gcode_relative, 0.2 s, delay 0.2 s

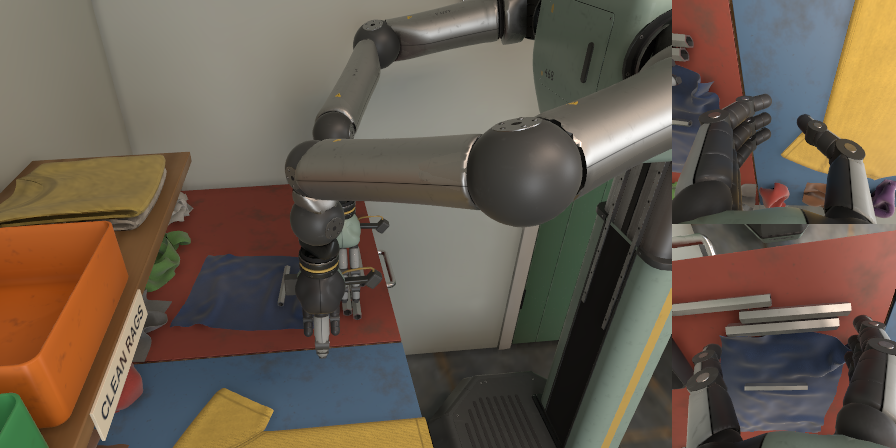R 518 -27 854, 0 2 -100, 3 100 2, 126, tips 0 -83 141, 23 82 142, 0 81 142, -23 81 142. L 570 210 908, 1 1 -100, 3 100 1, 30, tips 0 25 145, 23 -23 147, 0 -23 147, -23 -23 147. Base. Camera 577 799 1511, -5 -84 -54, -100 8 -3

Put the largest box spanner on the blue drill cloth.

T1 M100 (thumb) 0.0 -5.7 -5.5
T1 M100 (index) 0.0 6.5 -4.0
T1 M100 (middle) 0.0 7.2 -3.9
T1 M100 (ring) 0.0 7.2 -3.9
T2 G91 G1 X0.0 Y0.0 Z0.0 A0.0 B0.0 C0.0 S30.3
